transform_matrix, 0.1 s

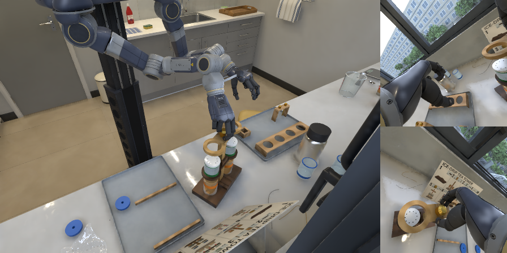R 590 -45 304, -1 0 -100, 86 -50 -1, 40, tips 15 19 124, 24 74 126, 6 74 126, -10 41 60, -22 40 55. L 541 201 312, 43 -1 -90, -90 2 -43, 72, tips 15 -3 125, 24 -90 125, 6 -90 125, -10 -40 66, -22 -39 59. Base. Camera 872 -546 800, -51 58 -64, 76 65 -1
right matrix: 0.502 0.865 -0.007 0.590 0.865 -0.502 0.003 -0.045 -0.001 -0.007 -1.000 0.304; gripper: 0.040; thumb: 0.015 0.019 0.124; index: 0.024 0.074 0.126; middle: 0.006 0.074 0.126; ring: -0.010 0.041 0.060; little: -0.022 0.040 0.055
left matrix: -0.019 -0.905 0.425 0.541 -1.000 0.016 -0.010 0.201 0.002 -0.425 -0.905 0.312; gripper: 0.072; thumb: 0.015 -0.003 0.125; index: 0.024 -0.090 0.125; middle: 0.006 -0.090 0.125; ring: -0.010 -0.040 0.066; little: -0.022 -0.039 0.059
base: 0.000 0.000 0.000

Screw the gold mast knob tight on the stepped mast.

right matrix: 0.086 0.996 -0.004 0.591 0.996 -0.086 -0.001 -0.045 -0.002 -0.004 -1.000 0.304; index: 0.023 0.074 0.126; ring: -0.010 0.041 0.062; little: -0.021 0.039 0.058
left matrix: -0.019 -0.905 0.425 0.542 -1.000 0.017 -0.009 0.201 0.001 -0.425 -0.905 0.312; gripper: 0.073; thumb: 0.015 -0.002 0.125; index: 0.024 -0.091 0.125
